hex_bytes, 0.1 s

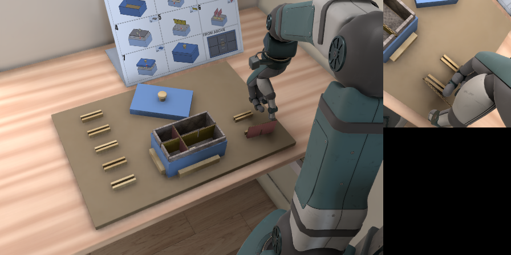R 221 677 629, 26 80 -54, -34 60 72, 13, tips 15 20 124, 19 53 108, 6 43 75. Base. Camera 777, 5 76 65, 100 -6 0

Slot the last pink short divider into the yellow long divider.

7E5838850801831834DC4800800800800800800800800800800800800
